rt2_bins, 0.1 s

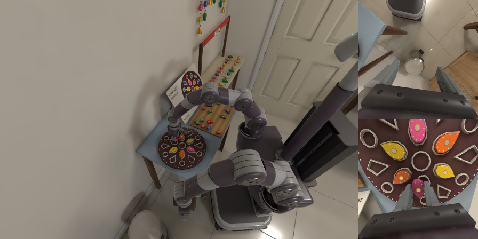R 510 -262 62, 0 -1 -100, 48 88 -1, 32. L 467 195 134, 0 0 -100, 0 100 0, 94. Base. Camera 455 405 1030, 2 -65 -76, -100 2 -5

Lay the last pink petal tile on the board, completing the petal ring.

0 130 129 127 128 128 126 255 128 128 128 128 128 128 0 128 128 128
